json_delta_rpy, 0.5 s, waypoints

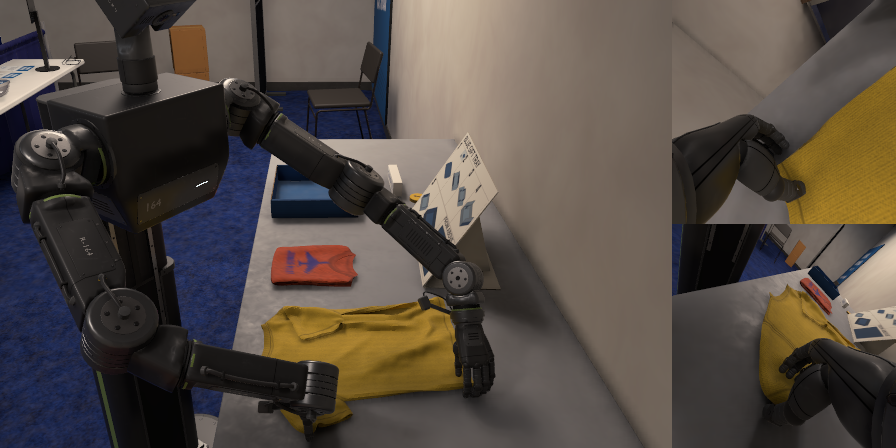R 467 -56 13, 0 1 -100, -60 80 1, 44, tips 13 11 104, 17 67 106, 4 67 105, -11 68 102, -23 70 92. L 648 200 13, 0 0 -100, -68 73 1, 44, tips 12 -10 105, 18 -67 106, 4 -68 105, -10 -68 102, -24 -70 92. Base. Camera 939 -651 808, -51 73 -46, 82 58 1

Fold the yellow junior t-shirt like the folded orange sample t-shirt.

{"right": {"position": {"x": 1.1, "y": 0.2, "z": -0.7}, "rotation": {"roll": -0.5, "pitch": -0.1, "yaw": 0.0}, "grip": 0.32, "thumb": {"thumb_x": 0.1, "thumb_y": 8.8, "thumb_z": 0.1}, "index": {"index_x": 0.0, "index_y": -10.1, "index_z": 0.0}, "middle": {"middle_x": 0.0, "middle_y": -9.9, "middle_z": -0.1}, "ring": {"ring_x": 0.0, "ring_y": -10.3, "ring_z": 0.0}, "little": {"little_x": 0.1, "little_y": -8.1, "little_z": 0.0}}, "left": {"position": {"x": -0.2, "y": 1.1, "z": -0.4}, "rotation": {"roll": -0.3, "pitch": -0.2, "yaw": -0.1}, "grip": 0.33, "thumb": {"thumb_x": 0.1, "thumb_y": -7.7, "thumb_z": 0.1}, "index": {"index_x": 0.0, "index_y": 11.4, "index_z": 0.0}, "middle": {"middle_x": 0.0, "middle_y": 10.3, "middle_z": 0.0}, "ring": {"ring_x": 0.0, "ring_y": 10.3, "ring_z": 0.0}, "little": {"little_x": 0.6, "little_y": 9.8, "little_z": 0.0}}, "base": {"forward": 0.1, "left": 0.0, "turn_left": 0.0}}
